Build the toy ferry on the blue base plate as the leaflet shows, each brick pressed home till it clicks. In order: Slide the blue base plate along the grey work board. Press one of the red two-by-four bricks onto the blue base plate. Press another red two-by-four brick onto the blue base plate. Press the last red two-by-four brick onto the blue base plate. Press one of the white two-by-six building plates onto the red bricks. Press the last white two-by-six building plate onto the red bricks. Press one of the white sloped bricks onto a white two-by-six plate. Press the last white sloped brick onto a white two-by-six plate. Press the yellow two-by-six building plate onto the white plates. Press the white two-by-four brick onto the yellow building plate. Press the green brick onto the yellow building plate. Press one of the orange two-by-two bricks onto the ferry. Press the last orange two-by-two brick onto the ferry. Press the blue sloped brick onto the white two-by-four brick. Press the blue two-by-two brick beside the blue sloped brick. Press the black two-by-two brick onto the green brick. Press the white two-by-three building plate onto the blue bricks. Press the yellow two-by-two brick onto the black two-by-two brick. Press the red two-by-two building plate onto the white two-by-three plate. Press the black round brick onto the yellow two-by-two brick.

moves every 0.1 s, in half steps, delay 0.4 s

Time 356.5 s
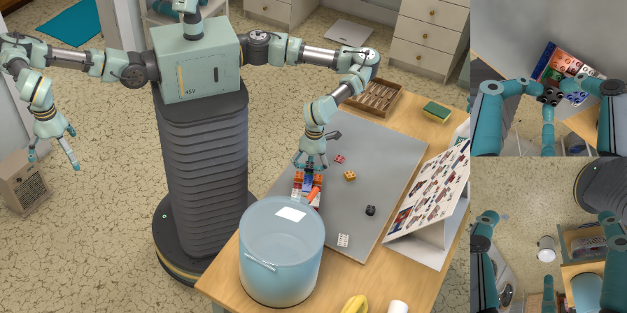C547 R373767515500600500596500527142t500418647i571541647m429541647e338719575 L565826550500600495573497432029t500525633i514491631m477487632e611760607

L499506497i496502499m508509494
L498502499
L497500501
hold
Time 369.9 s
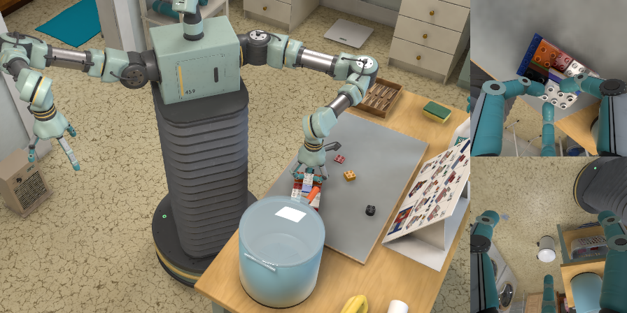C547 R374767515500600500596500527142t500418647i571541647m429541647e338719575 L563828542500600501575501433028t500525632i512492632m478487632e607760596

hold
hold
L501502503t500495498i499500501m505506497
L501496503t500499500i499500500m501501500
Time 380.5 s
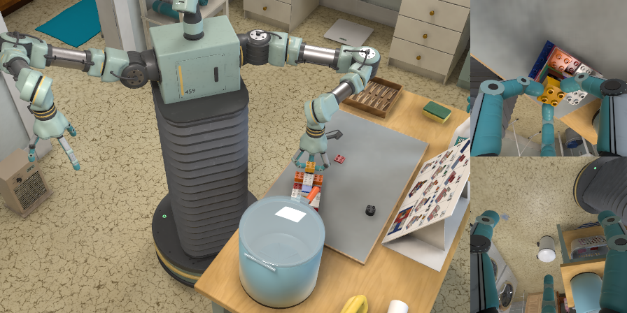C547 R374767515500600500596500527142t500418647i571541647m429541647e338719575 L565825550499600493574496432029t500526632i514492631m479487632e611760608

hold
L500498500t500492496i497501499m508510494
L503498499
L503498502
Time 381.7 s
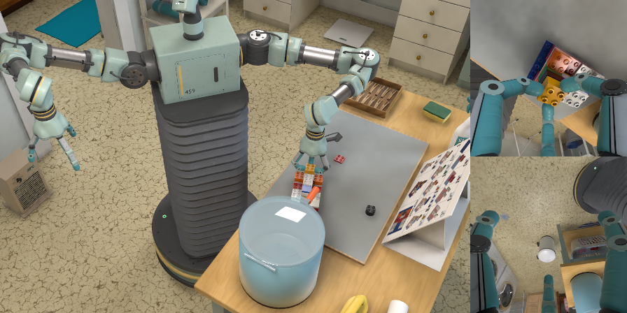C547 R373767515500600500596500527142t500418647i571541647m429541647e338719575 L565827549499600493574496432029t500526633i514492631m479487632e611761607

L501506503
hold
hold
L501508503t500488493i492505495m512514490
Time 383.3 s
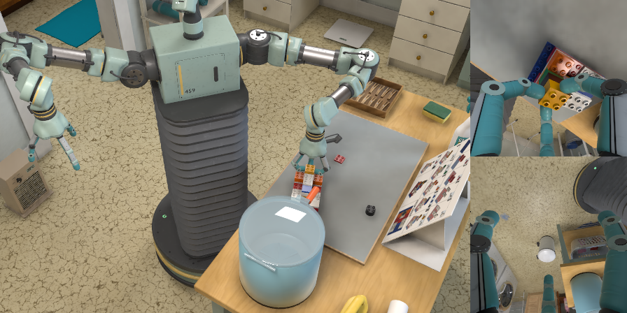C547 R373767515500600500596500527142t500418647i571541647m429541647e338718575 L565829549499600493574496433026t500525631i511492628m481485631e611762607

L498446499t500503500i502498500m497498500
L510434510t500504500i504498500m496498500
L530452530500498500500t500506501i512494501m493497502
L555488557503496499500t500504501i513494503m494500501
L582516578506492499500
L599534592506488499500i506497503
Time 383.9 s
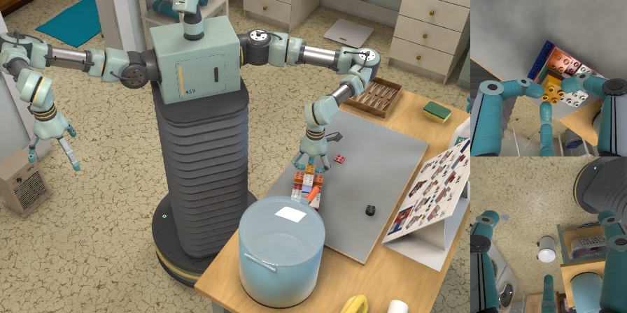C547 R374767515500600500596500527142t500418647i571541647m429541647e338719575 L565824548499600493574496433030t500527631i513491629m480483632e611761607

L608542598507486500500i503498502m499501500
L606548597507486500500i502499501m499501500
L598552591508488498500
L579552576507490497500
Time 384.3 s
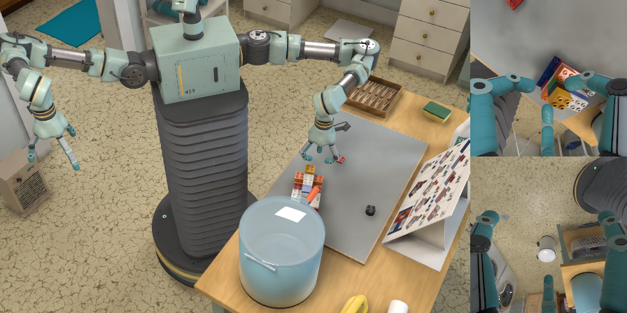C547 R373767515500600500596500527142t500418647i571541647m429541647e338719575 L577823560499600495576497435046t500532632i525485631m473483633e613759623

L556550553
L533538533501496498500
L516522516
hold
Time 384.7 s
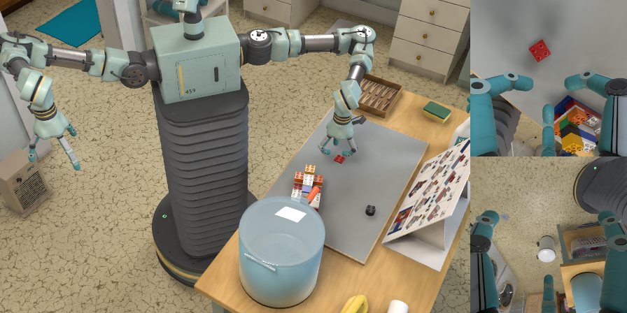C547 R374767515500600500596500527142t500418647i571541647m429541647e338719575 L594832575500600499581500441047t500532632i527484632m473484633e612759642

L501500503
hold
hold
L497526501
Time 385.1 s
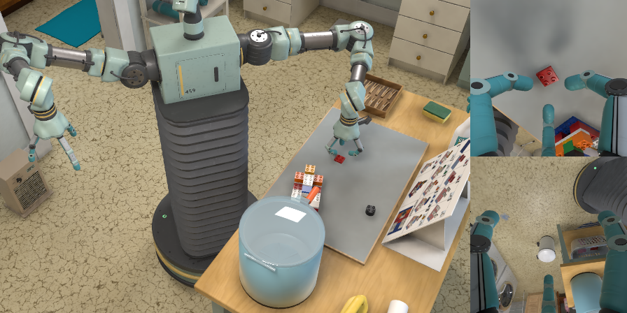C547 R374767515500600500596500527142t500418647i571541647m429541647e338719575 L599837579500600500582500443047t500532632i527484632m473484633e612760646

L497552501
L497564501
L499552502
L502534501
L501518503
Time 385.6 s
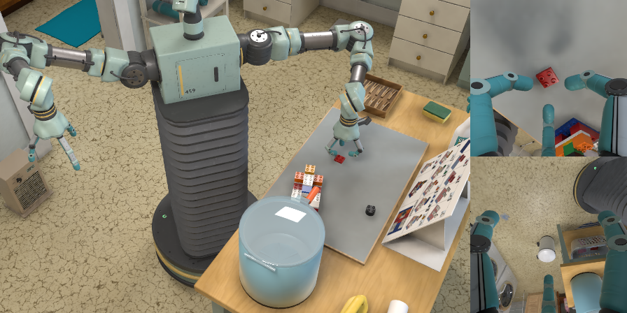C547 R374767515500600500596500527142t500418647i571541647m429541647e338719575 L599839579500600500582500443047t500532632i527484632m473484633e612760646

L499508502
hold
hold
hold
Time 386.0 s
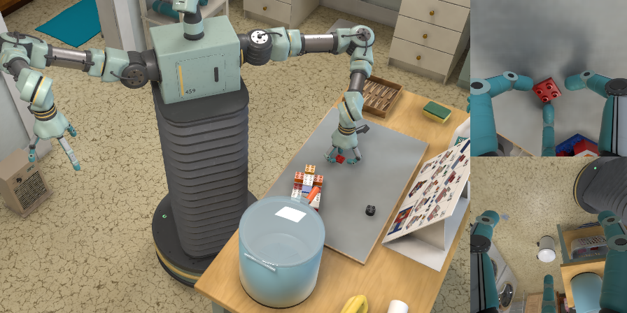C547 R374767515500600500596500527142t500418647i571541647m429541647e338719575 L599848579500600500582500443047t500532632i527484632m473484633e612762642

Lt500496500i497502500m504502500
Lt500495500i496503500m504503500
Lm504503500
Lt500496500i496502500m504503500
Lt500495500i496502500m505502500
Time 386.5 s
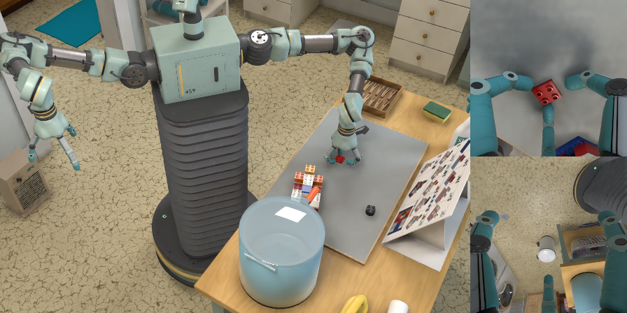C547 R374767515500600500596500527142t500418647i571541647m429541647e338719575 L598849579500600500582500443047t500532632i527484632m473484633e612762642

Lt500495500i496502500m505502500
Li500499500m500499500
Lt500497500m500499499
Lt500497500i500499499
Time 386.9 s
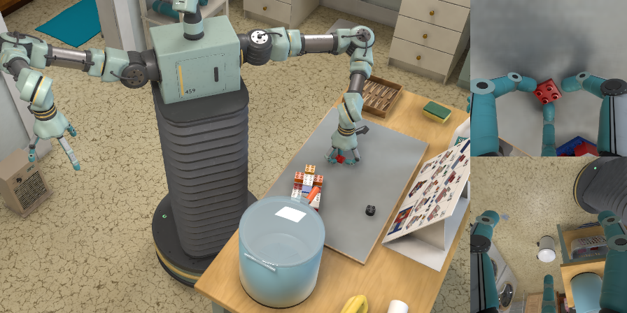C547 R374767515500600500596500527142t500418647i571541647m429541647e338719575 L598849579500600500582500443035t500526632i522487633m478488633e612762642

Lt500497500
Lt500497500
Lt500497500
Lt500500501
Lt500500499i496502499m504502499
Lt500498497i493504496m507505496
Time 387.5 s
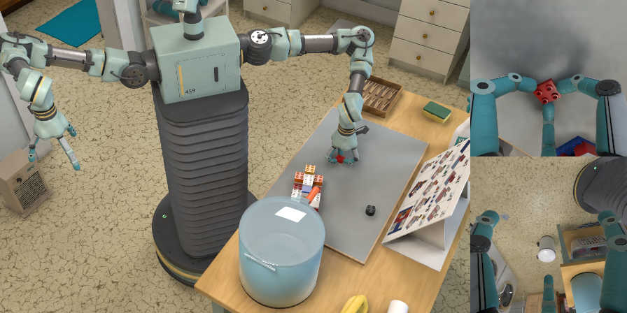C547 R374767515500600500596500527142t500418647i571541647m429541647e338719575 L599849579500600500582500443032t500520633i523487632m478487633e612762642

Lt500495496i490506495m509506495
hold
Lt500496498i491504495m510504495
Lm510503495
L497484501500504500500m510502495
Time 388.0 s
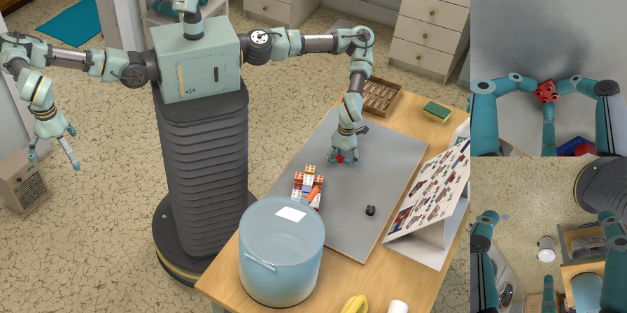C547 R374767515500600500596500527142t500418647i571541647m429541647e338719575 L598849579500600500582500443030t500518631i522488632m478489632e612762642

L495458497500510500500
L484428481500526500500
L467402460500542500500t500498499i490502495
L448394438500560500500m510502495e509486441
L433398420502572501500e509482409
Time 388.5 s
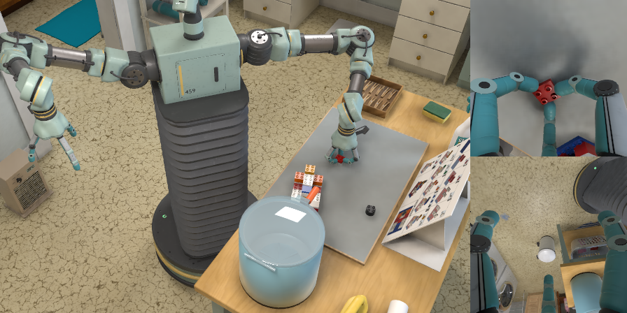C547 R374767515500600500596500527142t500418647i571541647m429541647e338719575 L598848579500600500581500442029t500517631i522489632m478489632e612762642

L424410409502580501500m511502495e507476384
L417424402503584499500e497476370
L412438399501584498500e488470358
L408450394500582500500e478474352
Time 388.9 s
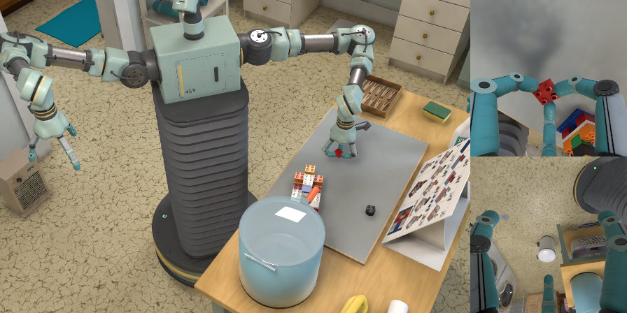C547 R374767515500600500596500527142t500418647i571541647m429541647e338719575 L594835573500600500568500427028t500517631i522489632m478489632e613760639

L410468395500574500500e468478355
L412486399502564501500i489502495m511502494e461486362
L427508416500550500500e461498386
L447526442500536500500e467508417
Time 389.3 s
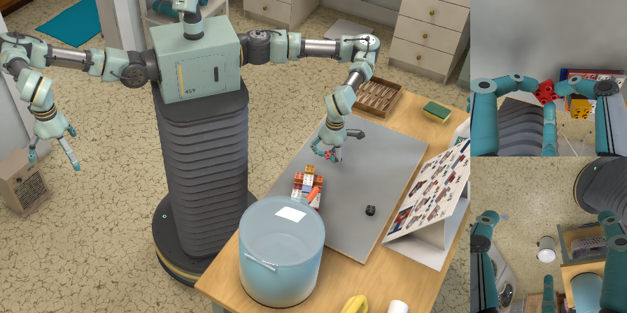C547 R374767515500600500596500527142t500418647i571541647m429541647e338719575 L579820555501600501520501402028t500517631i522489632m478489632e612755612

L473530469499520502500
L491520489499510502500t500499500m512502494
L498508499
hold
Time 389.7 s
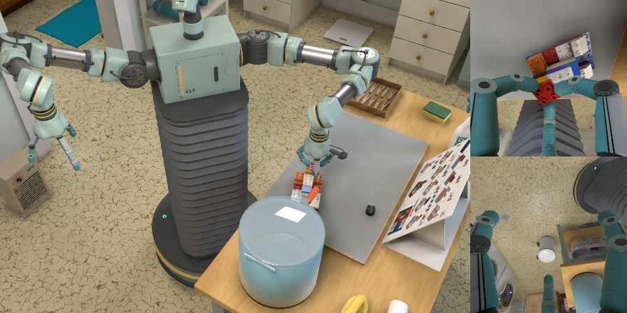C547 R373767515500600500596500527142t500418647i571541647m429541647e338718575 L566818539501600501487502401028t500517631i522489632m478489632e607753595

hold
Li488501494
hold
L502506501494500501500
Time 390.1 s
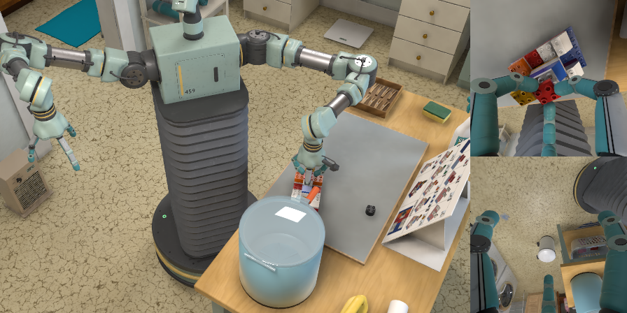C547 R374767515500600500596500527142t500418647i571541647m429541647e338719575 L562822535501600501477501403028t500517631i522489632m478489632e604755590

L500512500490500500500m512501494
L500518500i489501495
L500520500494500501500
L502518501
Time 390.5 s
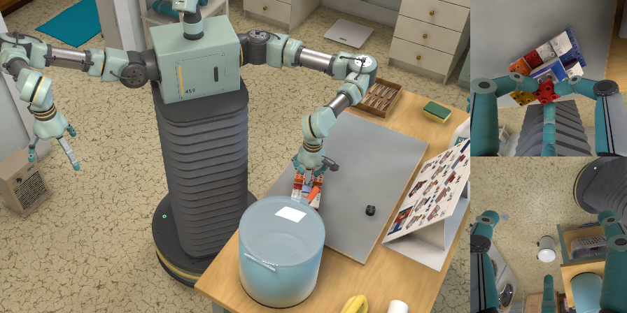C547 R373767515500600500596500527142t500418647i571541647m429541647e338719575 L562822535501600501477501403028t500517631i522489632m478489632e604755590

L502514501t500501500
Li488501494
L502502501t500497498i491504495m509504495
hold
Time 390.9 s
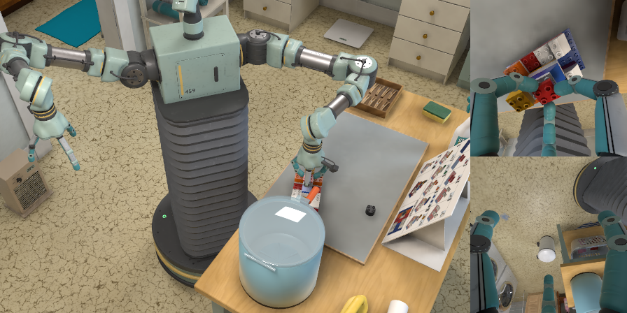C547 R374767515500600500596500527142t500418647i571541647m429541647e338719575 L562825534500600497477497403028t500517631i522489632m478489632e605757591

L503500502
L502500504
L499500504
hold
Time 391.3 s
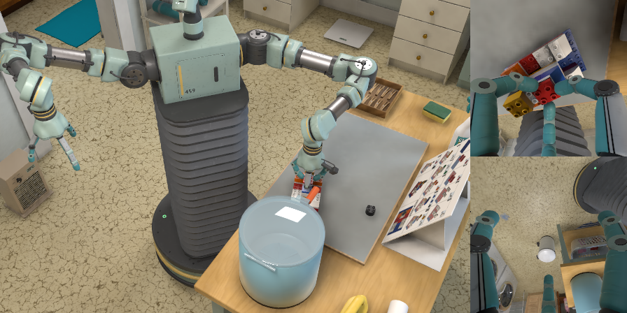C547 R373767515500600500596500527142t500418647i571541647m429541647e338719575 L562827534500600497477497403028t500517631i522489632m478489632e605758591

L498500503
L499500502
L501502503
L501504503
L501508503
L501508503
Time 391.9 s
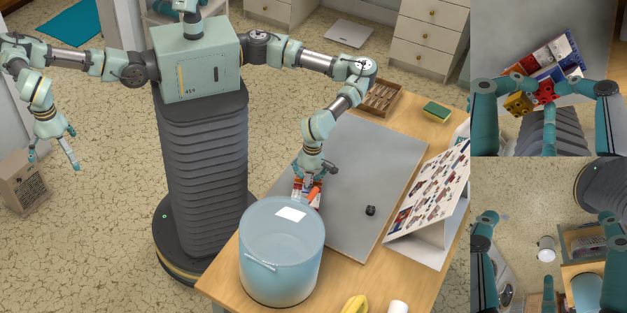C547 R374767515500600500596500527142t500418647i571541647m429541647e338719575 L562827534500600497477497403028t500517631i522489632m478489632e605758591

hold
hold
L501502503t500498499i493502497m507502497
L499496502500500500500t500499500i497501499m503501499
L499486502t500501500i501500500m499500500
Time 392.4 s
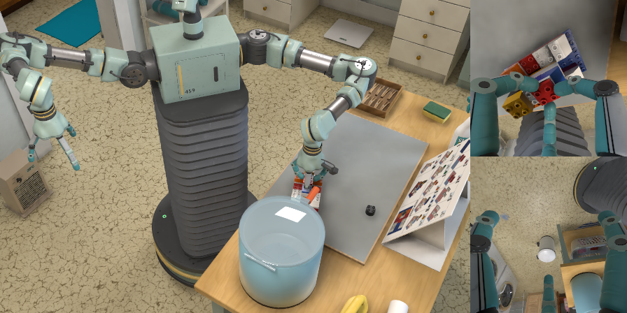C547 R373767515500600500596500527142t500418647i571541647m429541647e338719575 L562827534500600496477496403028t500517630i522490632m478490632e605758591

L501476503t500503500i502499500m498499500
L502466508t500504500i503498500m497498500
L505464518t500510502i505496501m495496501
L509474540504500501500t500509502i502497501m497497501
L515488556507500500500t500508502i501497501m498497501
L514504551507500500500
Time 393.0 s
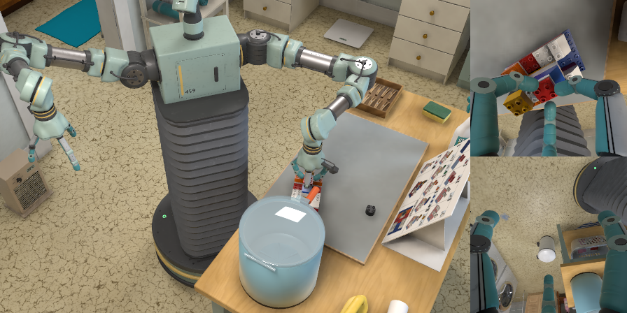C547 R374767515500600500596500527142t500418647i571541647m429541647e338719575 L562825534500600496477497403030t500518630i523490632m477490632e605758591

L509510530t500502500
L502514511
L501516503t500501500
L500520500
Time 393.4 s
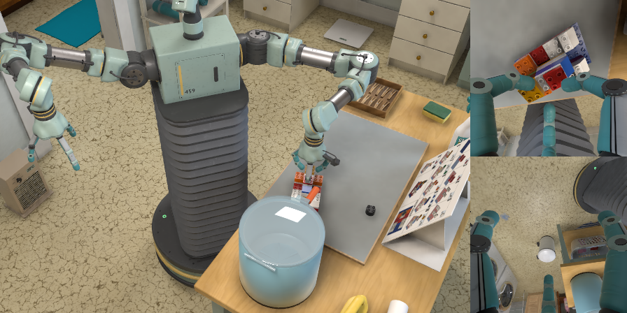C547 R373767515500600500596500527142t500418647i571541647m429541647e338719575 L564822542500600499477499403043t500529632i526486633m474486633e607755597

L500524500
L500526500
L499530502t500502502
L501526503t500504504
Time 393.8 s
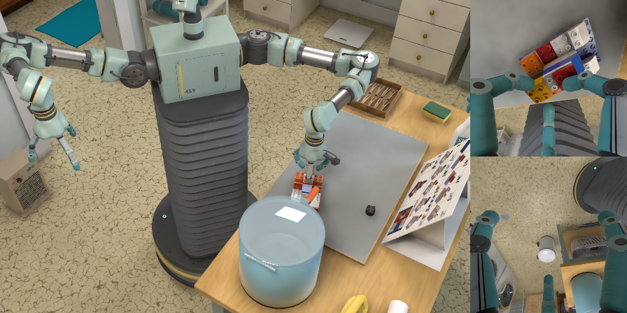C547 R374767515500600500596500527142t500418647i571541647m429541647e338719575 L564825543500600500477500403044t500530632i526485633m474485633e608757597

hold
Lt500506507
Lt500507508
Lt500508509
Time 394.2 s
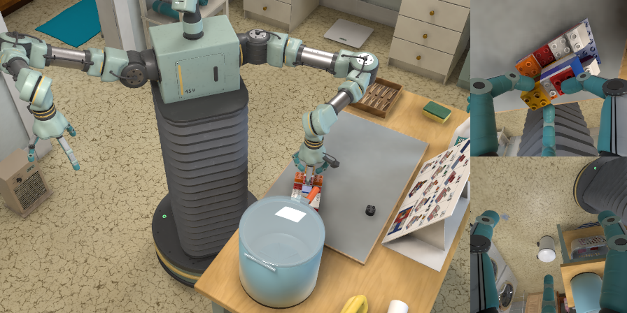C547 R373767515500600500596500527142t500418647i571541647m429541647e338718575 L564827542500600498477498403042t500527628i526485633m474485633e607758597

Lt500509510
L503492509t500513511i502499500m499499500
L504450512t500514511
L515434506t500515511
L536446486t500509505m499499500
L565482469t500496497
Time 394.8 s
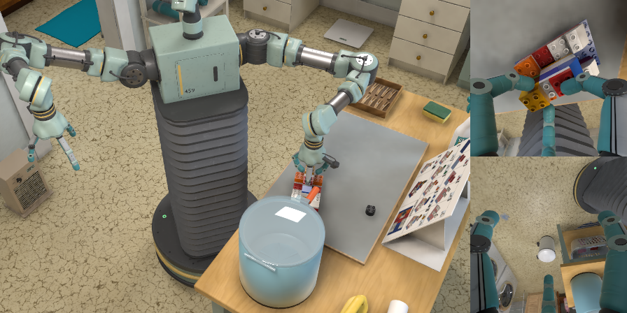C547 R373767515500600500596500527142t500418647i571541647m429541647e338718575 L564827541500600498477498403041t500526628i526485633m474485633e608758597

L594514455t500492494
L615532445500502500500t500492494
L624540442
L628544440t500499500
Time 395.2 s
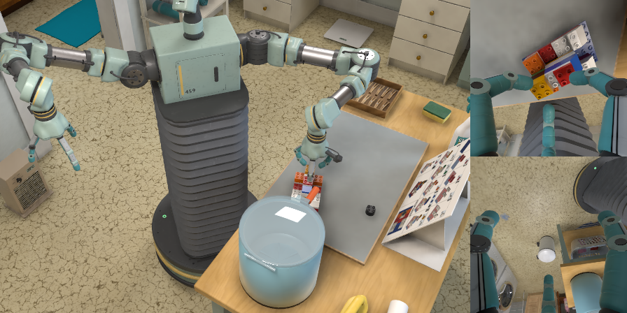C547 R374767515500600500596500527142t500418647i571541647m429541647e338718575 L566820542500600499477499403053t500541639i528484633m473485633e608754599

L627544442498504499500
L623546444t500499500
L614544447t500500499
L598542456t500500499
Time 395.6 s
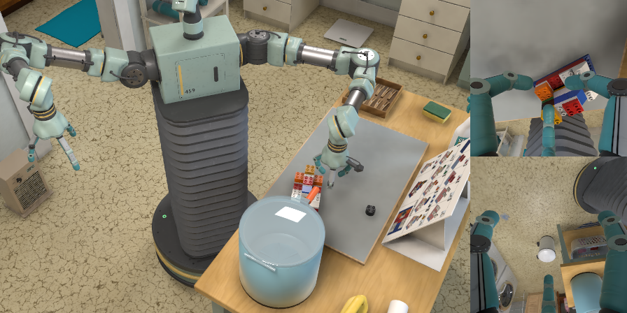C547 R374767515500600500596500527142t500418647i571541647m429541647e338719575 L586824531499600500476500403048t500532633i528484633m472484633e608756597

L575536464
L549526478
L525512488499502497500
hold
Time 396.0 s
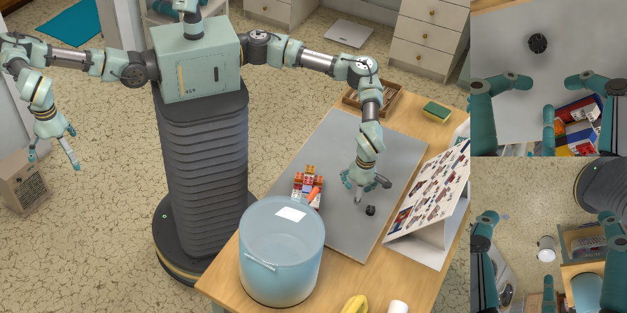C547 R374767515500600500596500527142t500418647i571541647m429541647e338719575 L606833522499600500475500403048t500532633i528484633m472484633e604760590

hold
hold
hold
L499514502
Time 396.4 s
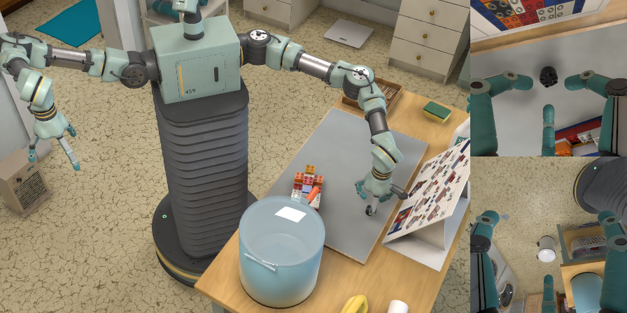C547 R374767515500600500596500527142t500418647i571541647m429541647e338719575 L615837518500600500475500403048t500532633i528484633m472484633e602762586

L499530502
L499544502
L499544502
L499534502
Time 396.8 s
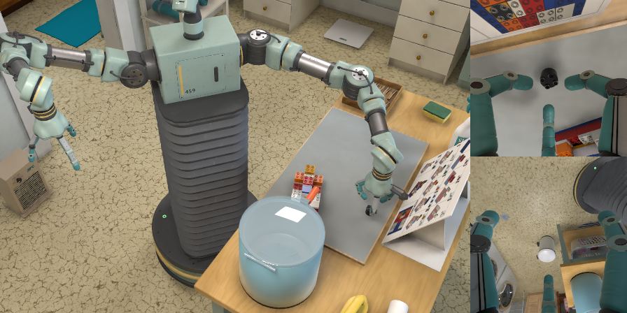C547 R374767515500600500596500527142t500418647i571541647m429541647e338719575 L615837517500600500474500403048t500532633i528484633m472484633e602763585

L499522502
hold
L501502503
hold
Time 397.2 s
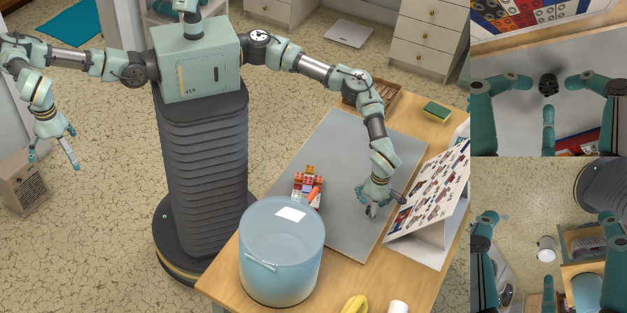C547 R374767515500600500596500527142t500418647i571541647m429541647e338719575 L615844517500600500474500403048t500532633i528484633m472484633e601767584

hold
Lt500496500i496502500m504502500
hold
Lt500496500i495502500m505503500
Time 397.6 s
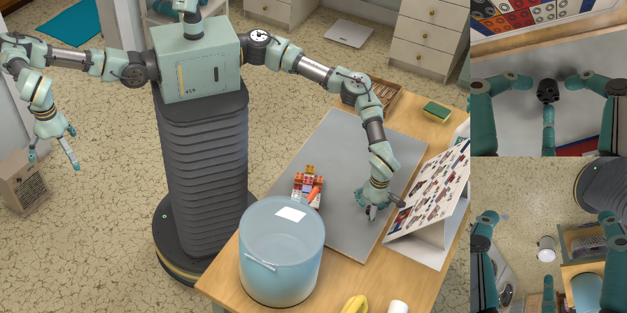C547 R374767515500600500596500527142t500418647i571541647m429541647e338719575 L615846517500600500474500403048t500532633i528484633m472484633e601768584

Li495502500m505503500
Lt500493500i495502500m505503500
Lt500494500i495503500m505503500
Li496503500m505503500
Lt500497500i496503500m505503500
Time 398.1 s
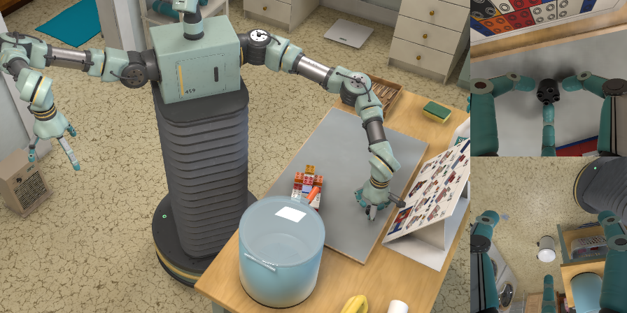C547 R374767515500600500596500527142t500418647i571541647m429541647e338719575 L615846517500600500474500403039t500528633i524486633m476486633e601768584

Lt500501499i498501498m502501498
Lt500498498i494503496m506503496
Lt500495496i491505493m509505493
hold
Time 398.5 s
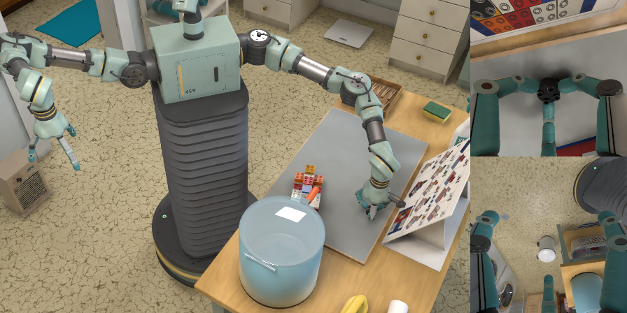C547 R374767515500600500596500527142t500418647i571541647m429541647e338719575 L615846517500600500474500403029t500523633i519489633m481489634e601768584

Li492504495m508504495
Li492504496
hold
hold
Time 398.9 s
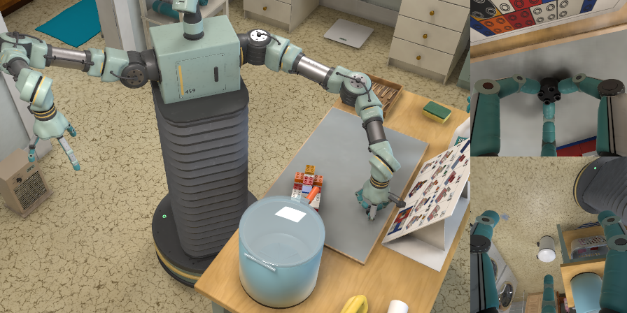C547 R374767515500600500596500527142t500418647i571541647m429541647e338719575 L615846517500600500474500403027t500522632i518490631m482490632e601768584

L493474507
L481450514
L456424528499498502500
L432412543
L411414556
L398422564
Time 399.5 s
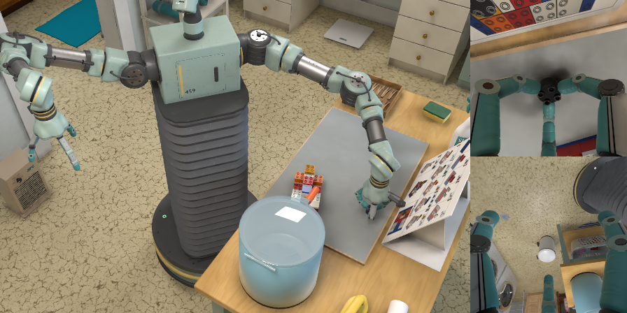C547 R374767515500600500596500527142t500418647i571541647m429541647e338719575 L614843518500600500474500403027t500522632i518490632m482490632e602766585

L392434566500498500500
L389442567
L385450569499498502500
L384456571499498502500
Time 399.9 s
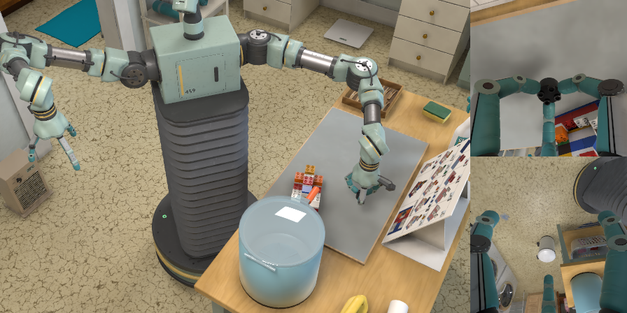C547 R374767515500600500596500527142t500418647i571541647m429541647e338719575 L603831524500600499475499403027t500522632i518490632m482490632e606760593

L389466570e502484511
L397478565
L416494552
L440508539
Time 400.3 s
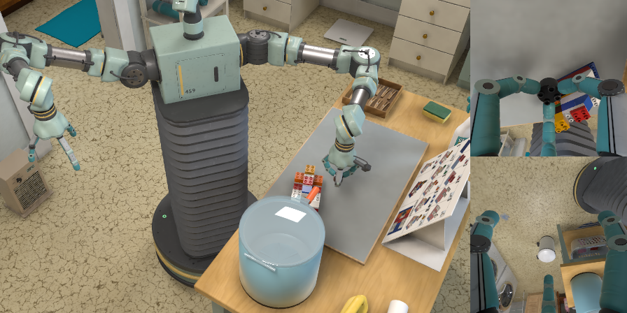C547 R374767515500600500596500527142t500418647i571541647m429541647e338719575 L582821537500600498476498403027t500522632i518490632m482490632e609755603

L466510521
hold
hold
hold
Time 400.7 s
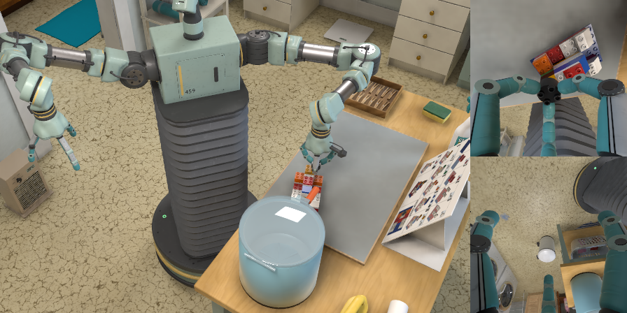C547 R373767515500600500596500527142t500418647i571541647m429541647e338719575 L566819546501600498476498403027t500522632i518490632m482490632e609753603

L501502503
L502506501
L502510501
L502508501
L502506501
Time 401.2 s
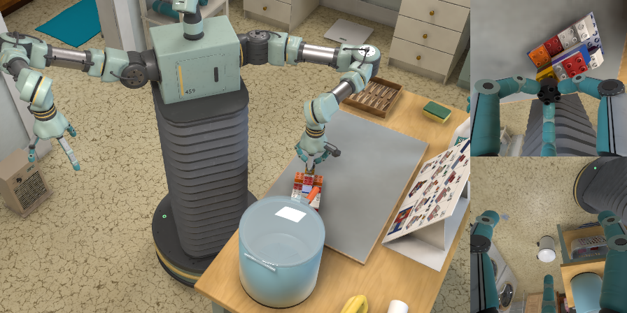C547 R374767515500600500596500527142t500418647i571541647m429541647e338719575 L565820547500600498476499403027t500522632i518490632m482490632e609754602

hold
hold
L501498506
L499500504
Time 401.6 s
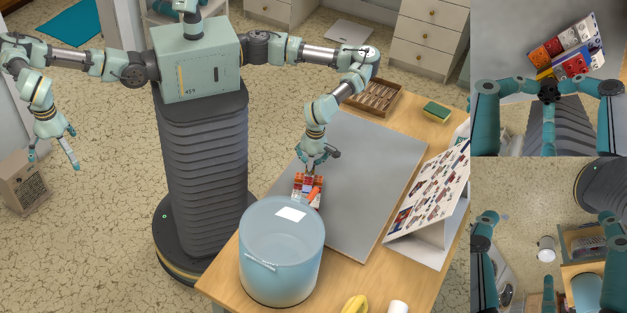C547 R374767515500600500596500527142t500418647i571541647m429541647e338719575 L565821547500600499476499403027t500522632i518490632m482490632e609755602

hold
L498500503
L497500501
L499500502i493505496m507505496
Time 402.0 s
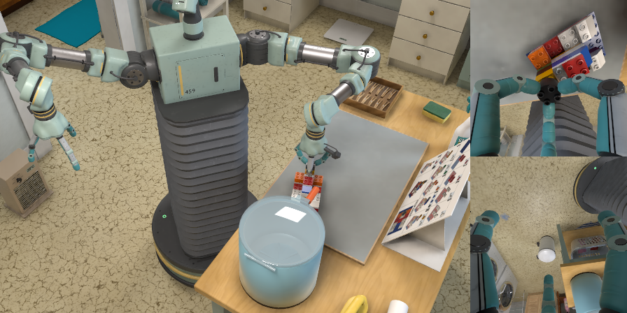C547 R373767515500600500596500527142t500418647i571541647m429541647e338719575 L565822547500600498476499403027t500522632i518490632m482490632e609755602

hold
L501504503
L501508503
hold
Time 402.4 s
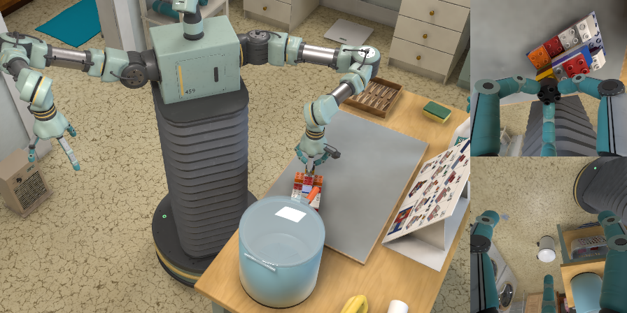C547 R374767515500600500596500527142t500418647i571541647m429541647e338719575 L565822547500600498476499403027t500522631i518490632m482490631e609755602

hold
hold
L502508501t500493497i490505496m509505496
L502512501t500489494i484509490m515509490
